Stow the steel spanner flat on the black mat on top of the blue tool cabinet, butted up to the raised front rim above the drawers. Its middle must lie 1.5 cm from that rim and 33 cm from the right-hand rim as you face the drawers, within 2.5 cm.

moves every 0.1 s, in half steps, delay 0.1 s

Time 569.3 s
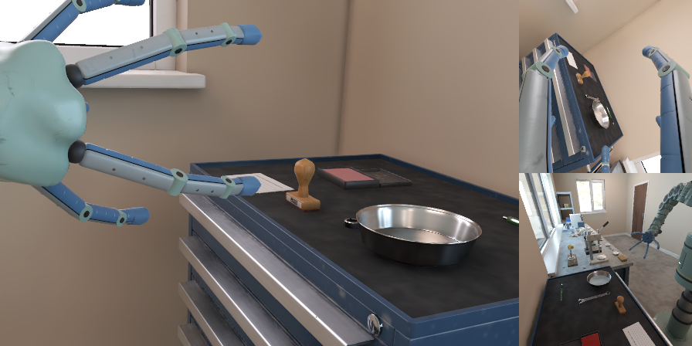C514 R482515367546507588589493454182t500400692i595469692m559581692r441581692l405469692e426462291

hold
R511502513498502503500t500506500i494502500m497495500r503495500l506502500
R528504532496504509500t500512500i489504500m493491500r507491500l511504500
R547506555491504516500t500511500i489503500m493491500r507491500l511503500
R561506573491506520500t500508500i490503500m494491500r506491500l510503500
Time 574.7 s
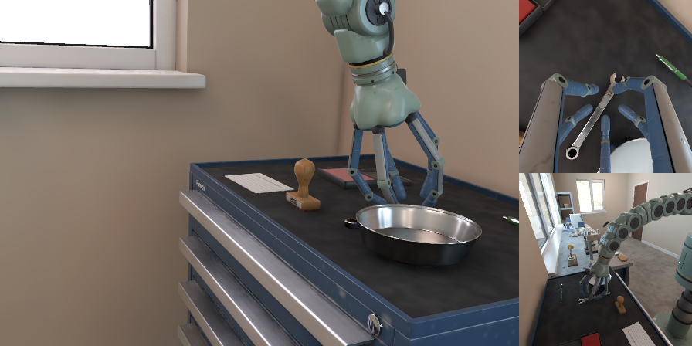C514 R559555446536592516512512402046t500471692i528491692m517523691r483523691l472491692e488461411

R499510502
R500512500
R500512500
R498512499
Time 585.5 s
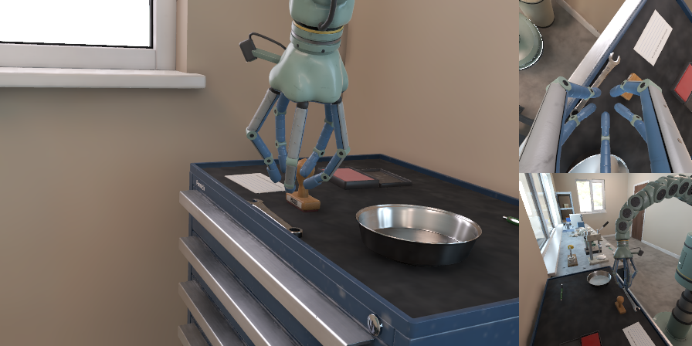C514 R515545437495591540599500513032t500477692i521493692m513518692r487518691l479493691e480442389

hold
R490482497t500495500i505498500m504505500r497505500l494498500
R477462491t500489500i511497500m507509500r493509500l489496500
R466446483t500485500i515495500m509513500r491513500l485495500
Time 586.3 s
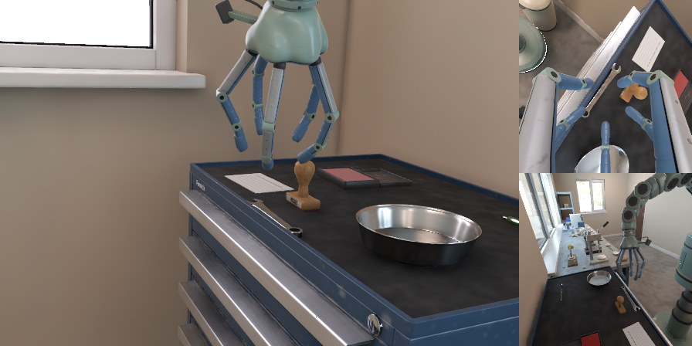C514 R506532432495591540599499513075t500456692i541487692m526535692r474535691l459487691e469428394

R438450473
R446460479
R459470485
R477486494
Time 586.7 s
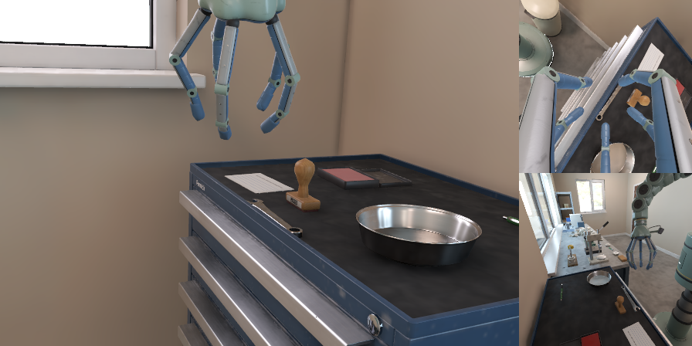C514 R493522426496591541599499512077t500455692i542486692m526536692r473536691l457486691e456417400

hold
R497500500
hold
hold
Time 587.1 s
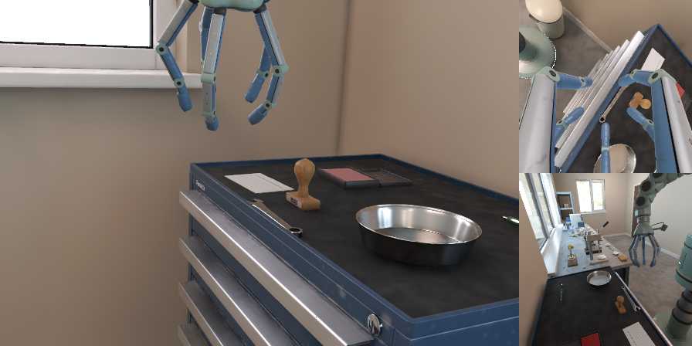C514 R490520425495591540599500513077t500455692i542486692m526536692r473536691l457486691e454416401

hold
hold
hold
hold
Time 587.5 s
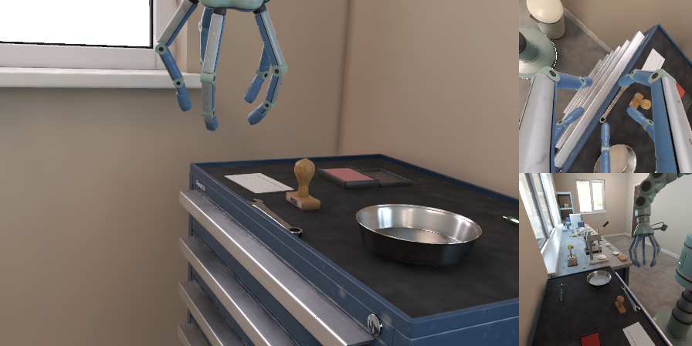C514 R490520425494591540599500513077t500455692i542486692m526536692r473536691l457486691e454416401

hold
hold
hold
hold
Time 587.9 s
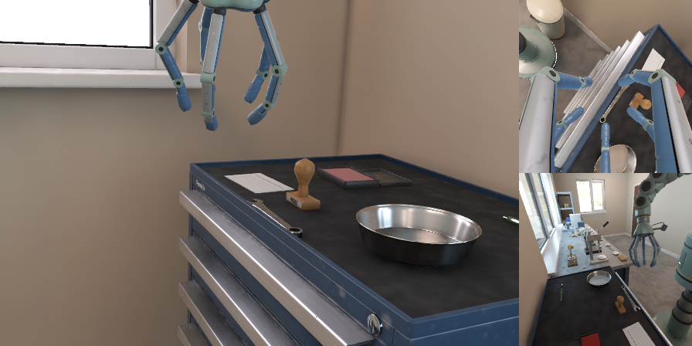C514 R490520425494591540599500513077t500455692i542486692m526536692r473536691l457486691e454416401

done
